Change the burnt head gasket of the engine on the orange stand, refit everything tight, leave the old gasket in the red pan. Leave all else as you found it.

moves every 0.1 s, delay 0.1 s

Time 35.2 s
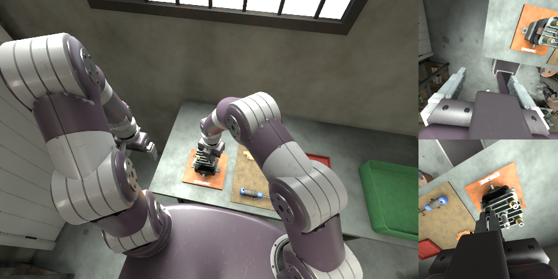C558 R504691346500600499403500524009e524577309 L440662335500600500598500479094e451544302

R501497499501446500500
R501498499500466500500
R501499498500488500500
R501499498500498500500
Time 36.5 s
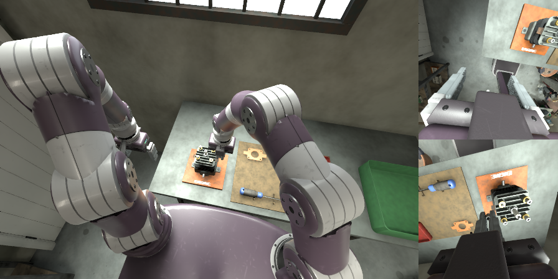C558 R519686346499600500414499551009e534570308 L440662335500600500598500479094e451544302

R532516498499556499500
R528523498500556499500
R525528498500555499500
R524531499501555500500
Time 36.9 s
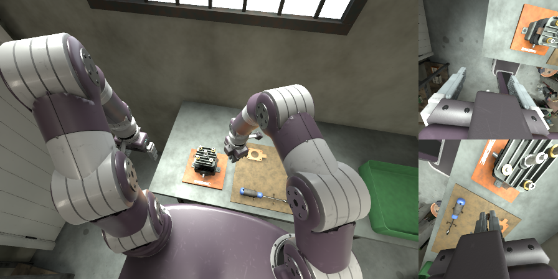C558 R531694345500600499470500595009e540576313 L440662335500600500598500479094e451544302

R524532499501556500500
R523533499501556500500
R522533499500556500500
R520534498500556500500
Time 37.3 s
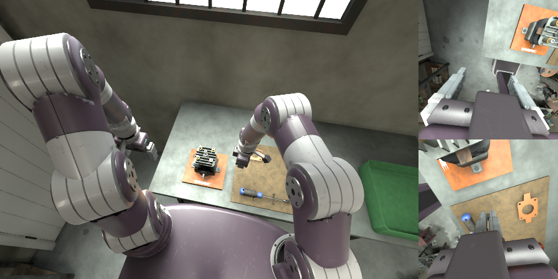C558 R540708345500600500550500586009e546588318 L440662335500600501598500479094e451544302

R516534498501555499500
R509533499501550499500e504529511
R503530499501543500500
R501524500501527500500
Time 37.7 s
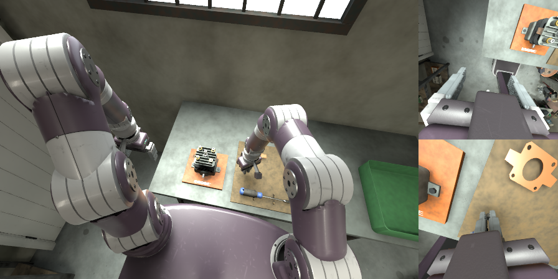C558 R546724345500600499597500526009e548601322 L440662335500600501598500479094e451545302

R500517500501511500500
R500508499
hold
hold
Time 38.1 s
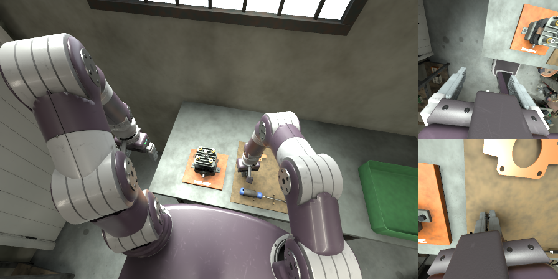C558 R546730345500600501600500509009e548605323 L440663335500600500598500479094e451545302

hold
R500501499499500500511
hold
hold
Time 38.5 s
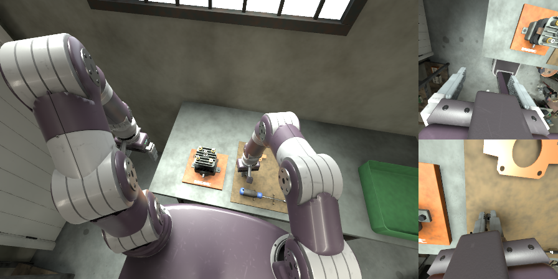C558 R546730345500600499600500509020e548606323 L440663335500600500598500479094e451545302

R501498499
R501497499
R501489499500502501500
R500479499500505501500
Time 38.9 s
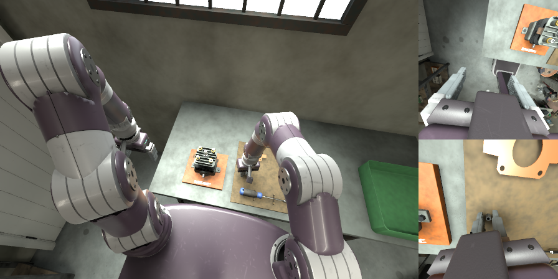C558 R546729345500600500600500508020e548604323 L440663335500600500598500479094e451545302

R497467500500515500500
R492458501500526500500
R482457504500532500500
R472460507499533500500
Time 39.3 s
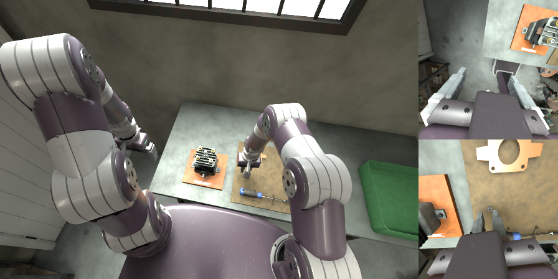C558 R543715346500600500598500481020e545590319 L440663335500600500598500479094e451545302

R467462509499534501500
R465463509499534501500
R465463509500533501500
R466463509500533500500
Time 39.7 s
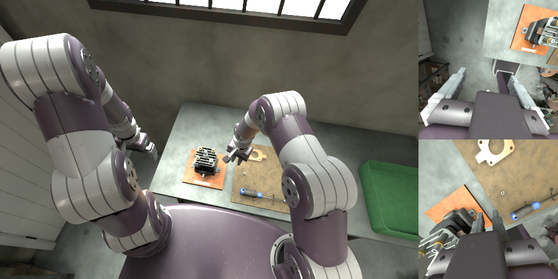C558 R529698350500600500577500436020e537579315 L440663335500600500598500479094e451545302

R465464509499533500500
R463466510499534501500
R459474512500534501500
R455482513500535501500
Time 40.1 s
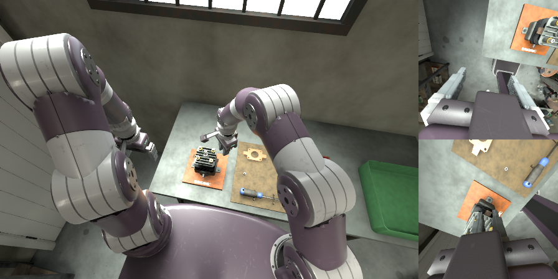C558 R513684355500600500536500407020e529574311 L440663335500600500598500479094e451545302

R454491513500534501500
R455500513500534500500
R468515509500532500500
R485528503501527501500
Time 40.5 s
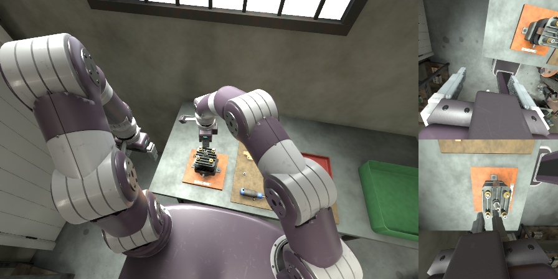C558 R494682361501600500486500401020e520583313 L440663335500600500598500479094e451545302

R496528500501516501500
R500520499501506501500
R501510499
hold
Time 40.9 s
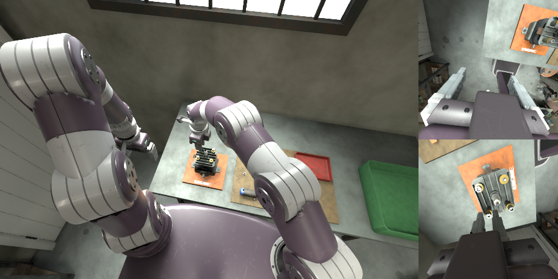C558 R492692361500600500466500406020e518589314 L440663335500600500598500479094e451545302

hold
R501499499500475500480
R501499499500450500500
R501499499500441500500
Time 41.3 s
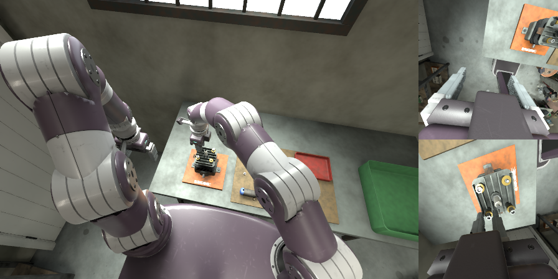C558 R492692361500600500490500400011e519590314 L440663335500600500598500479094e451545302

R501499500500440500500
R501499500500440500500
R501499500500440500500
R501499501500440500500
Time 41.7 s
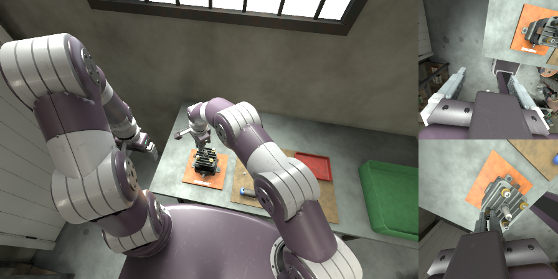C558 R492692361500600500571500430010e518590315 L440663335500600500598500479094e451545302

R501499501500440501500
R500499501501440501500
R500499501501440500500
R500499501501440500500
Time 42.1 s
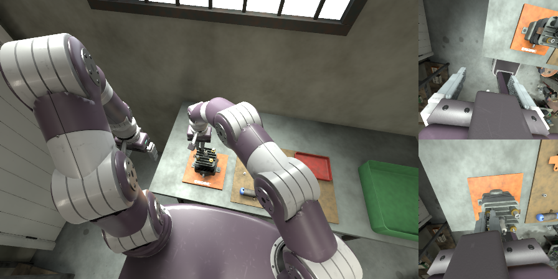C558 R492692361500600499599500512010e518590315 L440663335500600500598500479094e451545302

R500499501501441500500
R500499501501441500500
R499499501501440500500
R499499501501440501500
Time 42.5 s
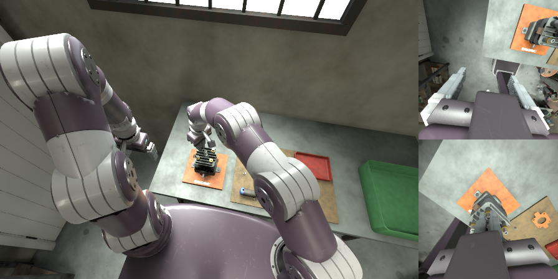C558 R492692361501600499543501590010e518590315 L440663335500600500598500479094e451545302

R499499501501440501500
R499499500501441500500
R499499500501441500500
R499499500500440500500
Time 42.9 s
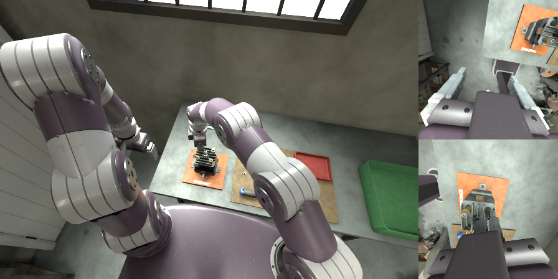C558 R492692361501600500467501595010e518590314 L440663335500600500598500479094e451545302

R499499500500440500500
R499499500500440501500
R499499500500440501500
R499499500500440501500
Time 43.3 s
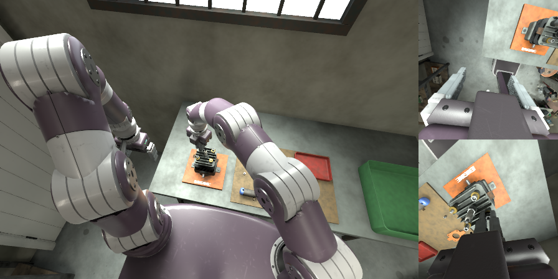C558 R492692361501600500406501534010e518590314 L440663335500600500598500479094e451545302

R499499500501445501500
R499499499501465501500
hold
R500499499500498500500
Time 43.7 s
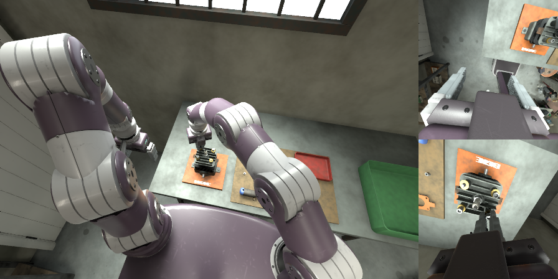C558 R492692361500600500405501470010e518590314 L440663335500600500598500479094e451545302

hold
hold
R500499499500525500510
R500499499501549500507
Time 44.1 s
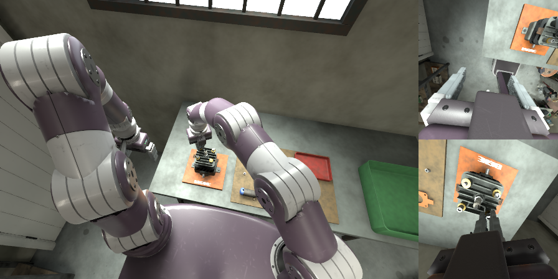C558 R492692361501600500404501473010e518590314 L440663335500600500598500479094e451545302

R500499499501559500500
R500500499500558500500
R501500499500558501500
R501499499500558500500
